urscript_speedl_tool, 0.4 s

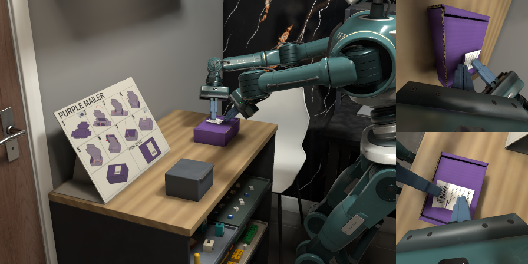R 56 638 1751, -4 84 -53, -99 -10 -8, 0. L 112 629 1717, -58 73 37, -61 -68 40, 0. Base. Camera 1489, 0 37 93, 100 1 0

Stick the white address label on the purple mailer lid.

speedl(in_tool([0.000, 0.000, 0.000, 0.00, 0.00, 0.00]), a=5) # right
rq_move(255) # right
speedl(in_tool([-0.001, -0.001, -0.004, 0.01, 0.00, 0.01]), a=5) # left
rq_move(213) # left
set_base([0.000, 0.000, 0.000])
